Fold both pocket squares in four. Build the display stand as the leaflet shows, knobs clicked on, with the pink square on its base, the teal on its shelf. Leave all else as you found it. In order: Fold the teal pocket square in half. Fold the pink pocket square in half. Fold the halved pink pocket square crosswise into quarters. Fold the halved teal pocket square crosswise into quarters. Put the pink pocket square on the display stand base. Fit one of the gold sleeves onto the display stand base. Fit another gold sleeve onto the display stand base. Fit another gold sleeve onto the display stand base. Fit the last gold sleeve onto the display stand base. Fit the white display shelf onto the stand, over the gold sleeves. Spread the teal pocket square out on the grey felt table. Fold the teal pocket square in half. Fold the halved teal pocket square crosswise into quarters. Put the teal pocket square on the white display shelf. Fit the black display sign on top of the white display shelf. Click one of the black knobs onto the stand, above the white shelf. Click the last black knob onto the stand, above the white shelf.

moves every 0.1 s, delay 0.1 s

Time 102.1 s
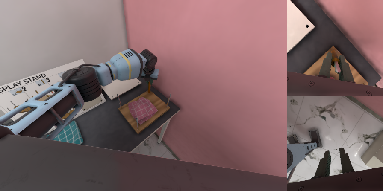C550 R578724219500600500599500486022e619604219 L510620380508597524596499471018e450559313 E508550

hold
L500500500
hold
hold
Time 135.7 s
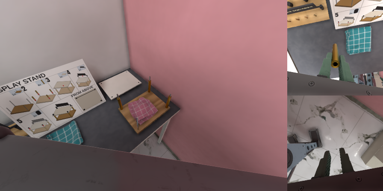C550 R578724218500600500599500486022e619604219 L360578285499600500597501524017e357536208 E508550

L560498510499507498500e493503529
L561500510499507498500e493504536
L560501510499507498500e494505543
L560501510499507499500
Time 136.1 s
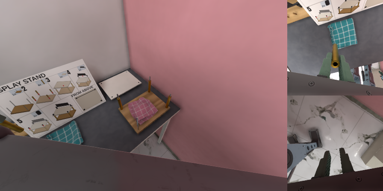C550 R578724218500600500599500486022e619604219 L385576289499600500599501513017e354537220 E508550

L560501510500507499500
L560501510500507499500
L559501510499507499500
L559501510499507499500
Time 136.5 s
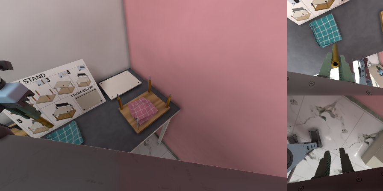C550 R578724219500600500599500486022e619604219 L411576294499600501600501503017e354540245 E508550

L559501510500507499500e528507572
L558500510500507499500e535504568
L558500510500507499500e542503564
L559501509500507500500e548501560
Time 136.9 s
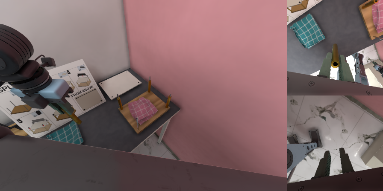C550 R578724219500600500599500486022e619604219 L437576298500600500600500492017e366543277 E508550

L558500510500506500500e549490550
L558500510500506499500e552490543
L558500510500507499500e552486536
L558500510500507499500e554485530
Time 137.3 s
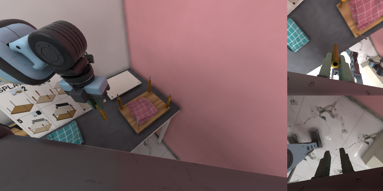C550 R578724219500600500599500486022e619604219 L463577302500600500599500483017e388541300 E508550

L557499510500507499500e554490524
L547500508500506499500
L533500506500504499500
L518500504
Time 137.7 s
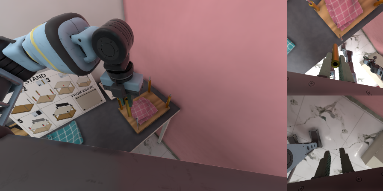C550 R578724219500600500599500486022e618604219 L487577306500600500596500473017e411537312 E508550

L506500502501501500500
hold
hold
hold
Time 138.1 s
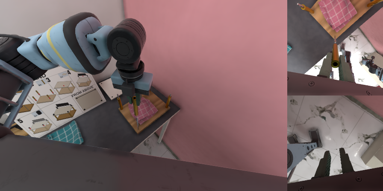C550 R578724219500600500599500486022e619604219 L492577307500600500596500471017e416537313 E508550

L499508500
L500516501
L500520501
L500519501
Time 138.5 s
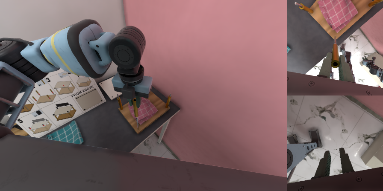C550 R578724219500600500599500486022e619604219 L492582308500600500596500471017e416539313 E508550

L500514500
L500510500
L500508500
L500507500
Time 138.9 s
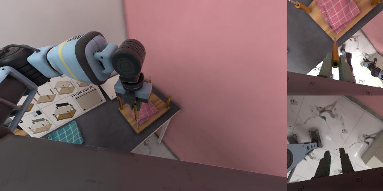C550 R578724219500600500599500486022e619604219 L492588308500600500596500471017e415543313 E508550

hold
L499501500
hold
hold
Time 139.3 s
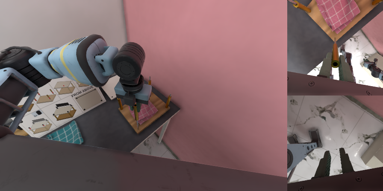C550 R578724219500600500599500486022e619604219 L492589308500600501596500471017e415544313 E508550

L500500500
hold
L500506500
L500517500
L500529500
L500538499e498518499
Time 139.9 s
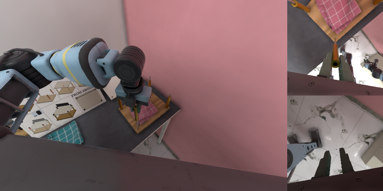C550 R578724219500600500599500486022e619604219 L492593308500600500596500471017e415546313 E508550

L500541499e498519498
L499540500e498521497
L499536500e499519497
L499529500e500516498
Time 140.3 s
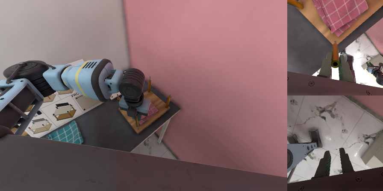C550 R578724219500600500599500486022e619604219 L492610308500600500596500471017e414555312 E508550

L499520500e500510498
L499512500e500506499
L499506500500500500519e499503499
Le499502500
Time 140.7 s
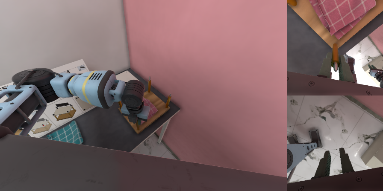C550 R578724219500600500599500486022e619604219 L492619308500600501596500471017e415560311 E508550

hold
hold
hold
hold
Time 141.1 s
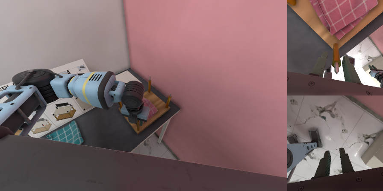C550 R578724219500600500599500486022e619604219 L492620308500600500596500471036e414560311 E508550

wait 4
L500485500
L500468501500500500503
L497455503502502501500
L492452506504505503508
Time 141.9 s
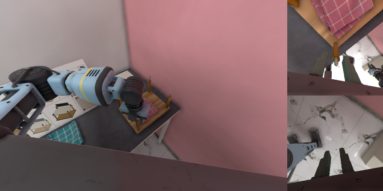C550 R578724219500600500599500486022e619604219 L492613308500600501596500471039e414557312 E508550

L483467513510512507500e496471501
L475488520515518511508e493478499
L472498524517519512500e489485497
L471501524518520512508e486489496
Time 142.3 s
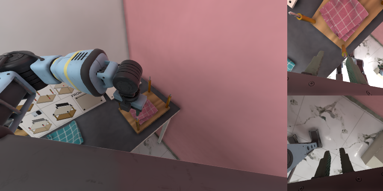C550 R578724219500600500599500486022e619604219 L485599313492598516589515456055e412545312 E508550

L472501523518520512500e484491495
L473501523518520512508e482493494
L474500524518520511500e480493491
L474500523517520511508
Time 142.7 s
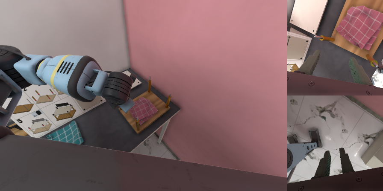C550 R578724219500600500599500486022e619604219 L472599324484588546567544440071e405541310 E508550

L475499523517520512500
L475500522518520512508
L476499522518520511500
L476498522518520511508e469498479
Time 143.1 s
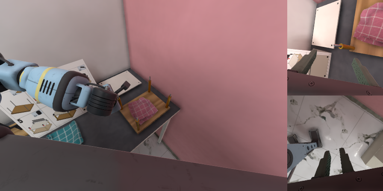C550 R578724219500600500599500486022e619604219 L461599334487569571538570439087e394540304 E508550

L476498522518520511500e467501475
L478499522518520511508e461513468
L478501522518520511500e459524460
L478506522518520511507e464526458
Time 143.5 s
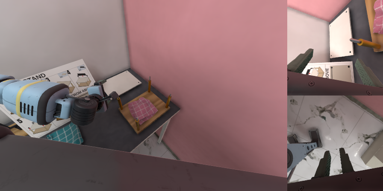C550 R578724219500600500599500486022e619604219 L451599344502547588506588453103e379542293 E508550

L479519523517518510500e476523468
L482532524515516509500e488523480
L489546521509511506500e503525499
L496554516e514526513
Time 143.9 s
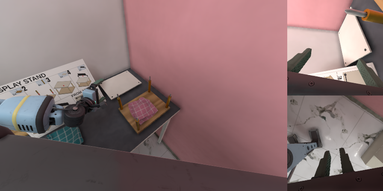C550 R578724219500600500599500486022e619604219 L442607354521526594481596478110e368553279 E508550

L501547512501501500500e517524516
L501532509e514517512
L500517504
hold
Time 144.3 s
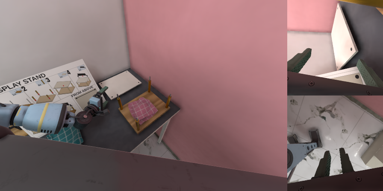C550 R578724219500600500599500486022e619604219 L441626359525523594479596483110e374562284 E508550

hold
hold
L501501505500497501500
L501503510501495501500
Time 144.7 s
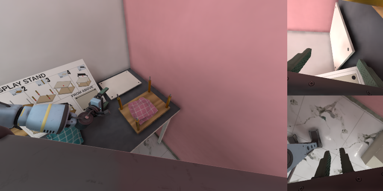C550 R578724219500600500599500486022e619604219 L441627360524523594479596482110e375563285 E508550

L502504514502493501500
L502504517502492502500
L501503519501495501500
L500501519
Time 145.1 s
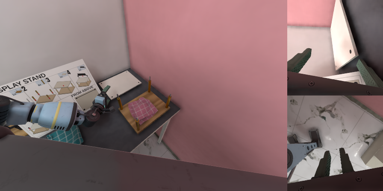C550 R578724218500600500599500486022e619604219 L442629366514521597479596483110e380566289 E508550

L500500519e508498508
L500500518e509497509
L501500515e507499506
L500500510
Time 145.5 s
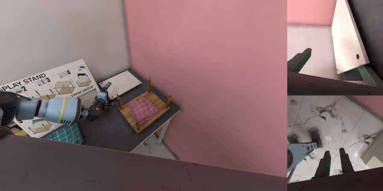C550 R578724219500600500599500486022e619604219 L442629375514520597479596483110e384566293 E508550

L500500505
hold
L500500500
L500500500500499500482
hold
